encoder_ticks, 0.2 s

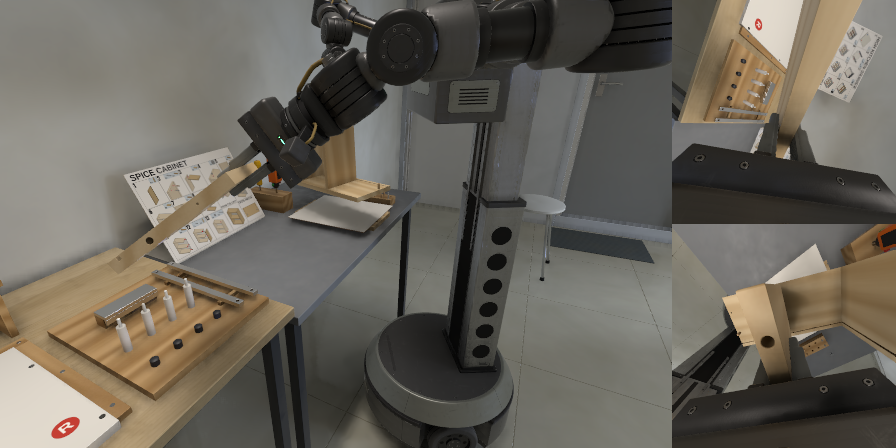R joints 115 29 -111 140 -67 10 -21, 359 -191 1092, -5 1 -100, 64 -77 -4, 16. L joints 102 95 -107 108 -31 -4 0, 531 570 1132, 80 -14 -58, 57 -10 82, 16. Torso joints 840. Base. Camera 387 1071 1279, -1 -92 -40, -100 2 -3
3353,2373,785,3642,1291,2159,1813,16,3212,3130,829,3280,1698,2001,2043,16,840,0,0,2048

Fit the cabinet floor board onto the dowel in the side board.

3357,2291,811,3634,1294,2158,1788,0,3213,3136,830,3285,1702,2000,2040,0,840,0,0,2048
